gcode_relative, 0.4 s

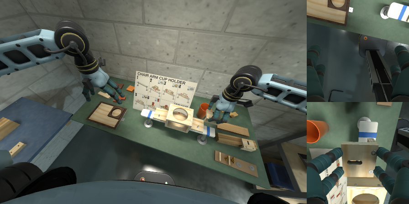R 421 -259 263, 0 0 -100, -99 16 0, 50, tips 19 -30 131, 19 36 131, -19 34 131, -19 -32 131. L 388 238 372, 0 0 -100, 0 -100 0, 112, tips 19 66 131, 19 -66 131, -19 -66 131, -19 66 131. Base. Camera 129 8 695, 62 7 -78, 11 -99 0

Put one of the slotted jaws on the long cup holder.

T1 G91 G1 X4.2 Y83.3 Z39.7 A0.0 B-0.1 C-0.7 S34.8
T2 G91 G1 X0.1 Y0.3 Z-0.1
